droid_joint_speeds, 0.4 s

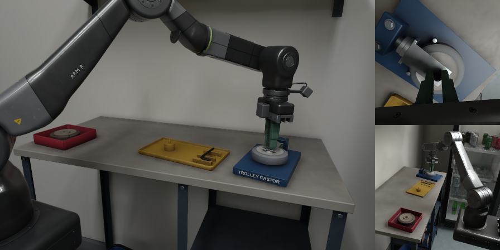R joints 42 56 47 0 76 -167, 519 -494 76, 0 0 -100, -81 -58 0, 12. Torso joints 432. Base. Camera -221 -540 324, 89 36 -27, 38 -92 2

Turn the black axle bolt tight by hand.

[0.00, 0.00, -0.01, -0.01, 0.02, 1.65, 0.92, 0.000, 0.000, 0.000, 0.000]
